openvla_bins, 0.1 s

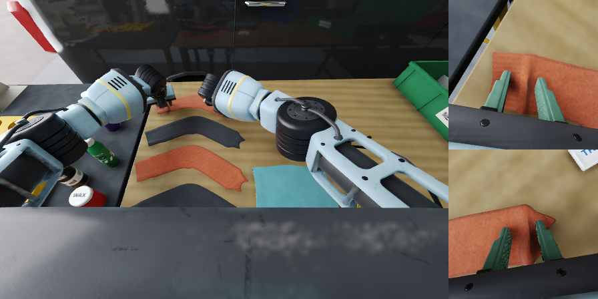R 17 -176 703, 26 6 96, 87 41 -26, 35. L -266 -204 721, -15 10 98, 94 -29 17, 36. Base. Head 0 58. Camera 519, 0 -53 -85

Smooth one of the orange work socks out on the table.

127 128 128 130 129 127 58 130 127 128 129 128 128 59 128 128 128 128 128
